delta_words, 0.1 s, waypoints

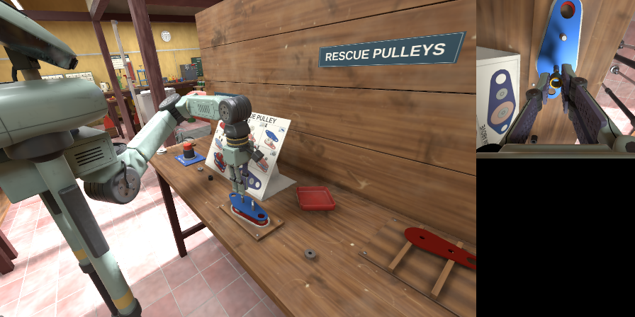R -19 369 576, 0 100 0, -69 0 -73, 16. Base. Camera 467, -4 42 91, 100 8 0

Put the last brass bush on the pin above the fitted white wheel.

R down 30 near 1 tipaway 0 close 4 B500500500
